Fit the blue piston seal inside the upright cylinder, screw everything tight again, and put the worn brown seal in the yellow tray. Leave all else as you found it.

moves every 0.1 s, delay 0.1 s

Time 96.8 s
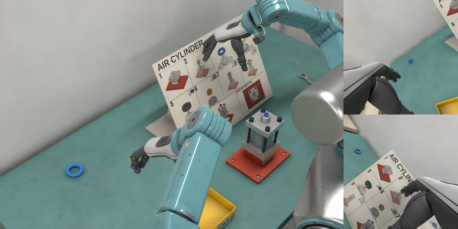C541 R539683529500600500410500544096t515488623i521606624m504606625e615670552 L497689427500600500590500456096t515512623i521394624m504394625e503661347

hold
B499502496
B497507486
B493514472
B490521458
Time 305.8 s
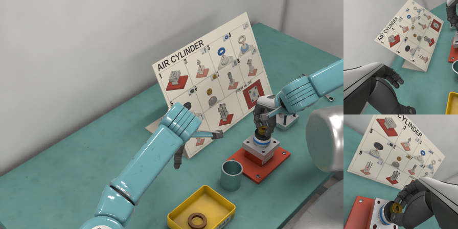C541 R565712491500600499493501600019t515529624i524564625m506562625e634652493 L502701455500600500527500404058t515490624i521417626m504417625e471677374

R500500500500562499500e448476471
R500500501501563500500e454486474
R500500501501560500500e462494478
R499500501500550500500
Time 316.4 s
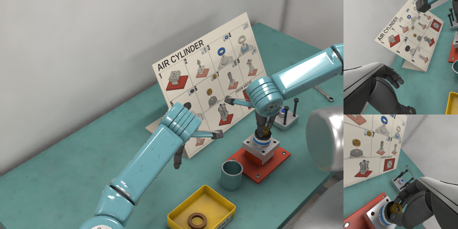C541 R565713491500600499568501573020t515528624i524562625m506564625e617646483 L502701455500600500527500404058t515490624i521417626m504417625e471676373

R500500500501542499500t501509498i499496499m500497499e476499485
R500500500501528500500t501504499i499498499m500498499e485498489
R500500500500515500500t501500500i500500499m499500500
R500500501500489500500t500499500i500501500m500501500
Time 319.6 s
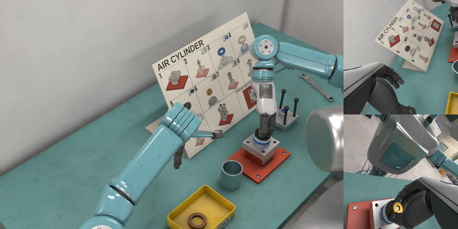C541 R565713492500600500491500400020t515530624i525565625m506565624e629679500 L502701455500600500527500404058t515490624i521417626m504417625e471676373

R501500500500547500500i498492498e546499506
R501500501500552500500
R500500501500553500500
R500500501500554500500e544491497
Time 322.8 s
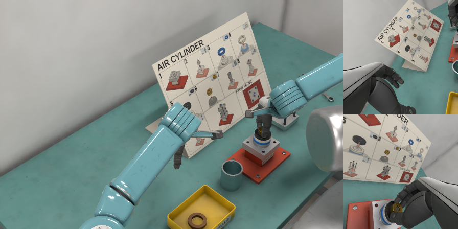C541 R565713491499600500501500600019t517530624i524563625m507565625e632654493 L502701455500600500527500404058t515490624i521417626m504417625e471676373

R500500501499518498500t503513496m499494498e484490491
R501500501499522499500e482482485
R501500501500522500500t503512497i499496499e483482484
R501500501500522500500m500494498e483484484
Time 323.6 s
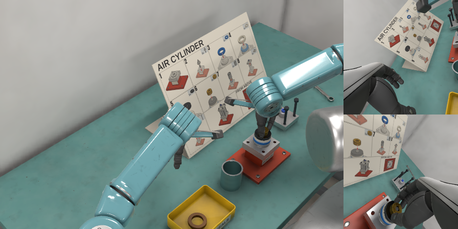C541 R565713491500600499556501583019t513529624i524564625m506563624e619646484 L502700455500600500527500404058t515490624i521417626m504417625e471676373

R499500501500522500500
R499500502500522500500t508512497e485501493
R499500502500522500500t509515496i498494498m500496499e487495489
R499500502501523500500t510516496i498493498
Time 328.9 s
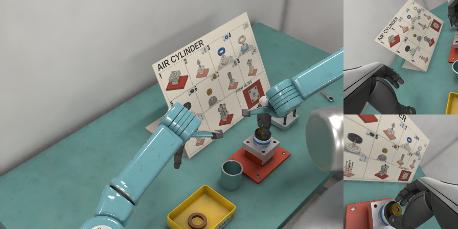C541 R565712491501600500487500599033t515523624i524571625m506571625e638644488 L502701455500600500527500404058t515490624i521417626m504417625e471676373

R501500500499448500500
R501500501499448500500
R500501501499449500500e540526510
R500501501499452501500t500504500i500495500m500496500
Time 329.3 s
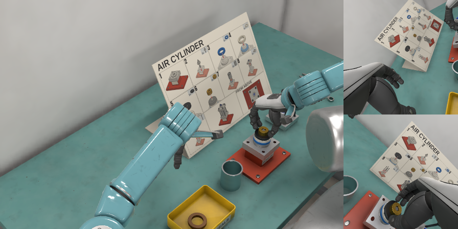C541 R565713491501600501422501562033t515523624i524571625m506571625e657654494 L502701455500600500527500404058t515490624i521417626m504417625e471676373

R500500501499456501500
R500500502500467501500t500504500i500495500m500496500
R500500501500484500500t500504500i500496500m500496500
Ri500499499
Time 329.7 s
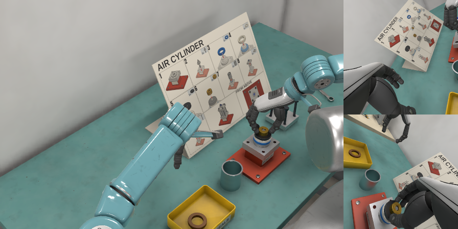C541 R565713491500600501401500515025t516527624i524567626m506567625e661661496 L502701455500600500527500404058t515490624i521417626m504417625e471677373

R500500500t500505499i499496499m500499500
R500501501500500500500t501510497i499494498m500497498
Rt501513496i499492498m500495498
Rm500495498
R500500500t501513496i499491498m500494498
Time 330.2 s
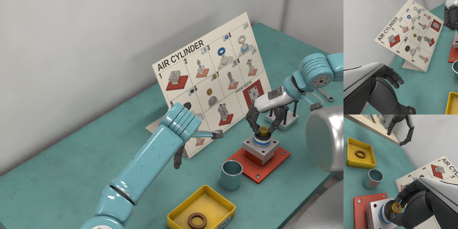C541 R565713491500600501401500511021t516529624i524565625m506565624e661661496 L502701455500600500527500404058t515490624i521417626m504417625e471676374

R500500500500501500500t500514496
R500500500500507500500m500494498e499492497
R500500500500513500500t501515496
R500500500500516500500m499493498
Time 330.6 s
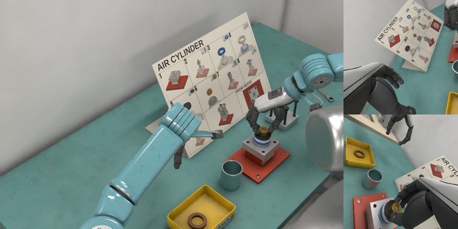C541 R565713491500600501401500515020t515529624i524564625m506564624e661660496 L502701455500600500527500404058t515490624i521417626m504417625e471677374

R500500501500517500500i498491497
R500500501500517500500t504516495
R500500501500517500500t505518494i498490497m500493497
R500500501500517500500m500493497
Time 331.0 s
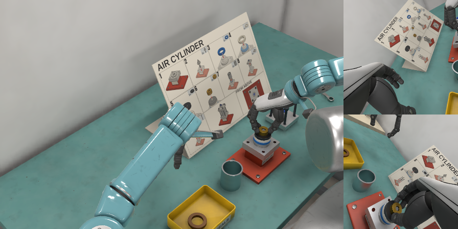C541 R565713491500600500407500538019t512530624i525563625m506563625e660656494 L502701455500600500527500404058t515490624i521417626m504417625e471676374

R500500501500516500500t507518494e491489496
R500500501500513500500t509518494
R500500500500499500500
R500500500
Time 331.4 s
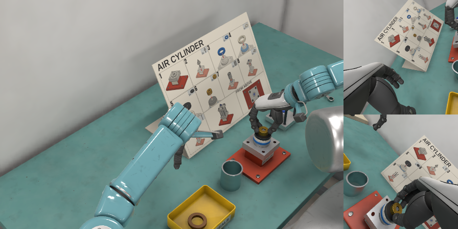C541 R565713491500600500418500557017t511531623i525564625m506562624e657653493 L502701455500600500527500404058t515490624i521417626m504417625e471677374

Rt510518495i497489497
hold
hold
Rt509516495m500495498
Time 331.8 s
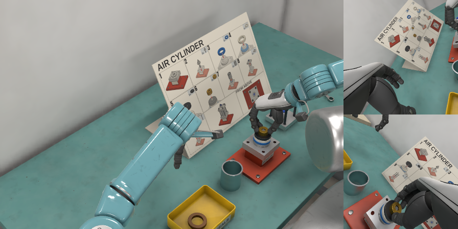C541 R565713491500600500415500552018t513530624i524564626m506562624e658654494 L502701455500600500527500404058t515490624i521417626m504417625e471677374

R499500499t504507498i499495498m500498499
R499499499t499500500i501500500m500501500
R499497499t500499500i500501500
R499489499t500499500i500502500m500502500
R499481498t501498500i499502500m500502500
R493482492500501499500t501496500i500505500m500504500
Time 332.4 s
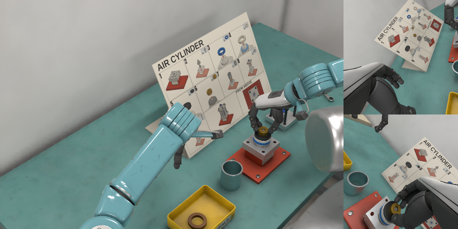C541 R565710491499600500415500552022t512529624i525566626m506564624e658652493 L502701455500600500527500404058t515490624i521417626m504417625e471677374

R484490485t502491500i500509500m500510501
R475504477500502500500t502486501i500513500m500515501
R471515473t502483501i499516500m501518501e460492497
R470521471500501500500t501482500i499517499m501519500e457494496
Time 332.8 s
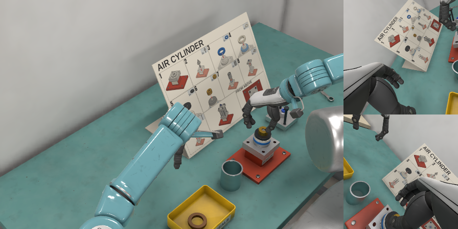C541 R559707485500600500416500554040t514520624i525575626m506574625e650649492 L502701455500600500527500404058t515490624i521417626m504417625e471677374

R472521473500502500500t501487500i499512500e458497495
R475519477
R479516480i500502500m500502500
R483513483500501501500
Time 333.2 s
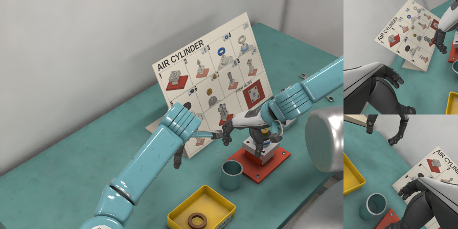C541 R548715474501600500417500556075t515502625i524592626m507592625e633648490 L502701455500600500527500404058t515490624i521417626m504417625e471677374

R486510486
R492506492
hold
hold
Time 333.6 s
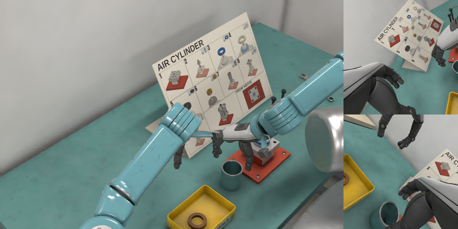C541 R542720468500600500417500556076t515501625i524592625m507593625e624649488 L502701455500600500527500404058t515490624i521417626m504417625e471677374

hold
hold
R500509500
R501518501499500499500e495506502
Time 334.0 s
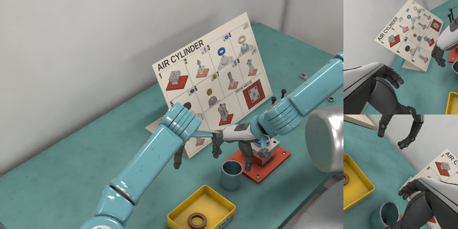C541 R542720468500600500417500556076t515501625i524592625m507593625e624650488 L502701455500600500527500404058t515490624i521417626m504417625e471677374

R501521501
R500518500500500500500
R500514500
R500510500
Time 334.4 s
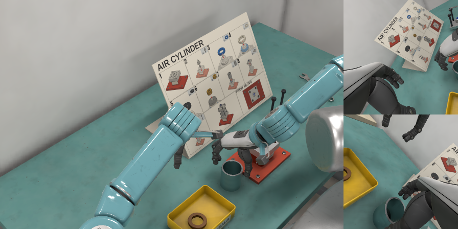C541 R542727468501600499417501556076t515501625i524592625m507593625e622652489 L502701455500600500527500404058t515490624i521417626m504417625e471676373

R500505500
hold
hold
Rt500501500i500497500m500497500
Rt500507500i500492500m500491500
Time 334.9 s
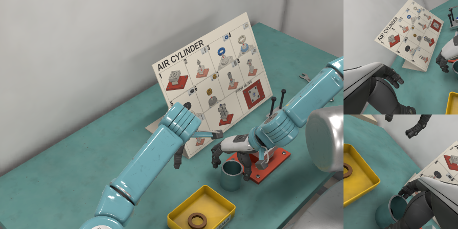C541 R542730468500600500417500556076t515501625i524592625m507592625e621654490 L502701455500600500527500404058t515490624i521417626m504417625e471676373

Rt500511500i500488500m500488500
Rt500510500i500488500m500488500
Rt500510500i500490500m500490500
Rt500497500i500495500m500495500
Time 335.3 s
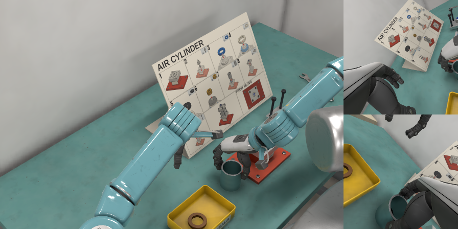C541 R542730468500600500417500556053t515511625i524579626m507578625e621654490 L502701455500600500527500404058t515490624i521417626m504417625e471676373

Rt500500499i500499500m500499500
Rt501508499i500497499m500498499
Rt501516499i499495500m500496499
Rt501517498i499493499m500494498
Rt501517498i499490499m500492498
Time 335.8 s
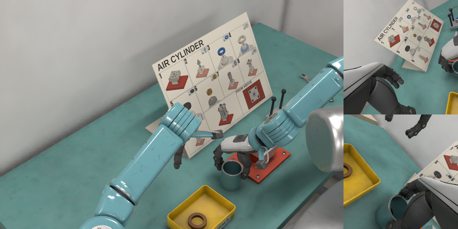C541 R542730468500600500417500556052t515511624i524579625m507577625e621654490 L502701455500600500527500404058t515490624i521417626m504417625e471676373

Rt501517498m499491498
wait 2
R500489500
R501477501
R503467503
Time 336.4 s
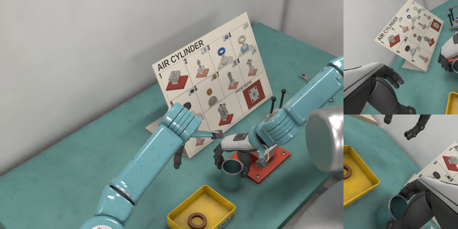C541 R542727468500600500417500556051t515512624i524578626m506577625e622653489 L502701455500600500527500404058t515490624i521417626m504417625e471676373

R506462506e519482495
R512454512e528480495
R518447518e536482496
R523445523e540487498
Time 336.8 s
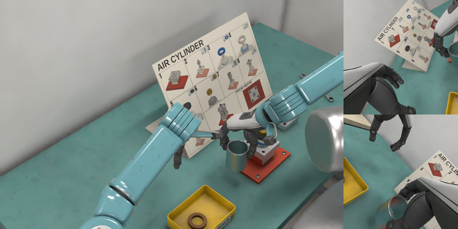C541 R547707473500600500417500556051t515512624i524578626m506577625e634644488 L502701455500600500527500404058t515490624i521417626m504417625e471677374

R526450526e540493499
R531463531e541501502
R533479533e540508504
R529499529e533513506
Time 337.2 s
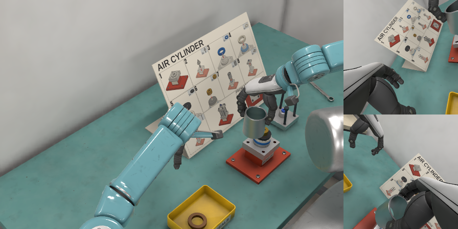C541 R559691486500600500417500556051t515512624i524578626m506577625e651644489 L502701455500600500527500404058t515490624i521417626m504417625e471677374

R521516521e523515507
R511521511e511512506
R503519504e503507504
R500515500
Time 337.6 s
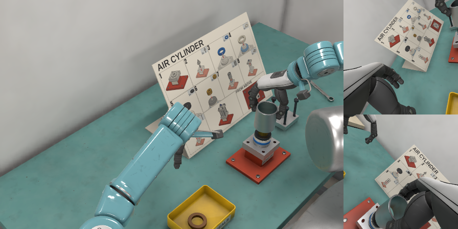C541 R565697492500600500417500556051t515512624i524578626m506577625e658649491 L502701455500600500527500404058t515490624i521417626m504417625e471677374

R500512499
hold
R500502500
hold
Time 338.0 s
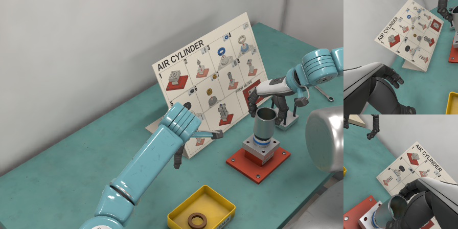C541 R565701492500600500417500556051t515512624i524578626m506577625e657650492 L502701455500600500527500404058t515490624i521417626m504417625e471677374

Rt500517498m501492498
hold
R500501500
R500503501
R500505501
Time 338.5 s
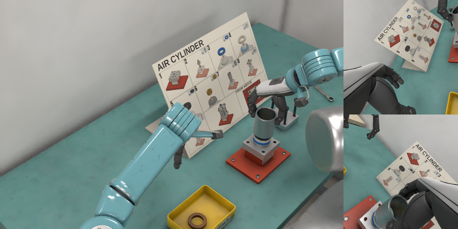C541 R565702492500600500417500556051t515512624i524578626m507577625e657650492 L502701455500600500527500404058t515490624i521417626m504417625e471677374

R500505500
R500505500
R500505500
R500506500
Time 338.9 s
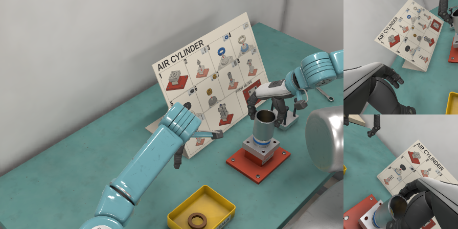C541 R565704492500600500417500556051t515512624i524578626m507577625e657651492 L502701455500600500527500404058t515490624i521417626m504417625e471677374

R500506500
R500505500
R500505500
R500505500
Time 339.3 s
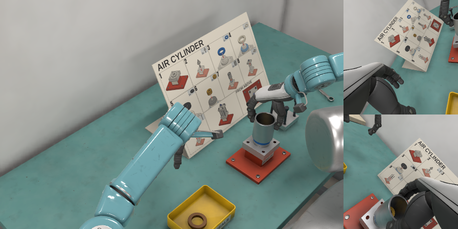C541 R565707492500600500417501556051t515512624i524578626m507577625e657652493 L502701455500600500527500404058t515490624i521417626m504417625e471677374

R500505500
R500505500
R500506500
R500506500
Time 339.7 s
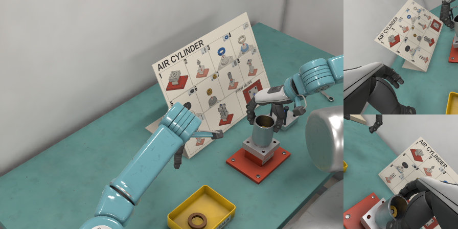C541 R565709492500600500417500556051t515512624i524578626m507577625e657653494 L502701455500600500527500404058t515490624i521417626m504417625e471677374

R500505500
R500505500
R500505500
R500504500t502517498
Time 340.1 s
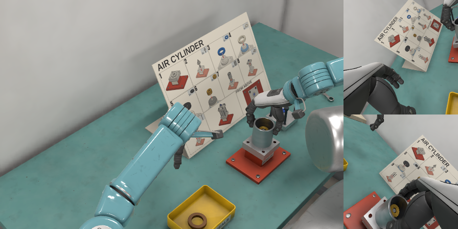C541 R565711492500600500417501556051t515512624i524578626m507577625e656654494 L502701455500600500527500404058t515490624i521417626m504417625e471677374

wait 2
Rt501513499i499493499m500494499
Rt500504500i500497500m500498500
Rt500499500i500501500m500501500
Rt500499500m500501500
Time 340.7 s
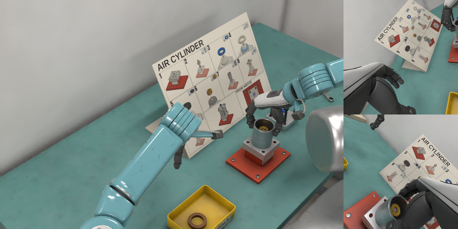C541 R565712492500600500417500556053t515510624i524579626m507577625e656655494 L502701455500600500527500404058t515490624i521417626m504417625e471677374

Rt500499500i500502500m500502500
Rt500498500i500503500m500502500
Rt500495500i500507500m500507500
Rt500491500i500511500m500512500
Rt500487500i500515500m500516500
Rt500488500i500514500m500515500
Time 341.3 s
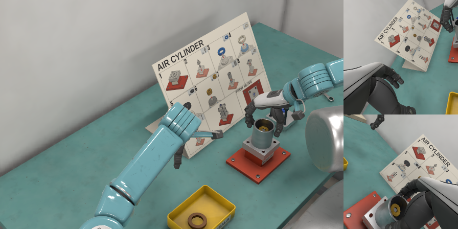C541 R565712492500600500417500556066t515505625i524587626m507585625e656655494 L502701455500600500527500404058t515490624i521417626m504417625e471677374

Rt500493500
hold
hold
Rm499501500
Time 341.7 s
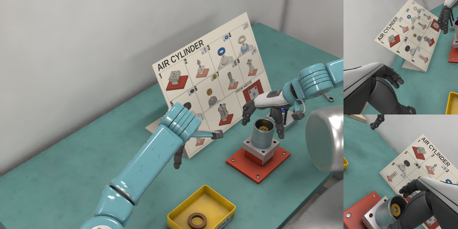C541 R565712492500600500417500556092t515493625i524601626m507600625e656655494 L502701455500600500527500404058t515490624i521417626m504417625e471677374

R500498500
R500493500e501494497
R500487500
R500481499
R502478502
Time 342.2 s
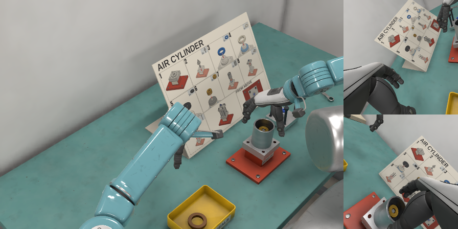C541 R565709492500600500417500556093t515493625i524601626m506600625e657653493 L502701455500600500527500404058t515490624i521417626m504417625e471676374

R510481517500502500500
R520487534500504500500
R528500546500505500500e528514500
R531511551500506500500e528517500
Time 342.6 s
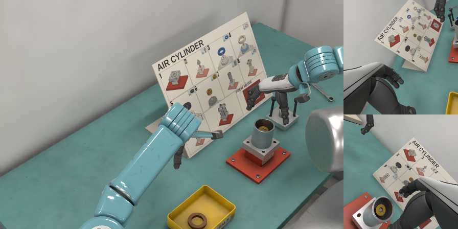C541 R570701501500600500420500559093t515493625i524601626m506601625e665655492 L502701455500600500527500404058t515490624i521417626m504417625e471677374

R531516551500506500500e525518500
R529515548500506500500
R526513543501506500500
R523512537501505499500
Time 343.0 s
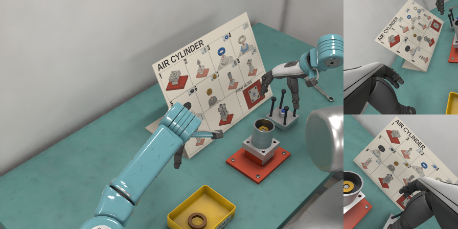C541 R581706520500600499424500565093t515493625i524601626m506601625e672660493 L502701455500600500527500404058t515490624i521417626m504417625e471677374

R518510529500504499500
R513508522500503500500
R507504513
R503501505
